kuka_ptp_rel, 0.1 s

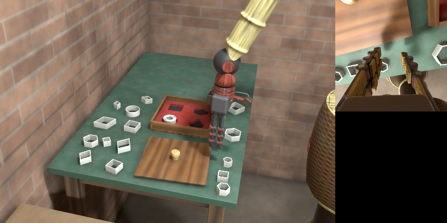R joints -19 16 40 99 -1 24 21, 490 155 878, 1 -1 -100, -3 -100 1, 41. Torso joints 281. Base. Camera 269 1236 1601, 30 -81 -50, -93 -36 2

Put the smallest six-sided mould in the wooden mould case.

PTP_REL {A1 -1.28, A2 -0.58, A3 0.62, A4 1.10, A5 -0.10, A6 -1.19, A7 1.87}
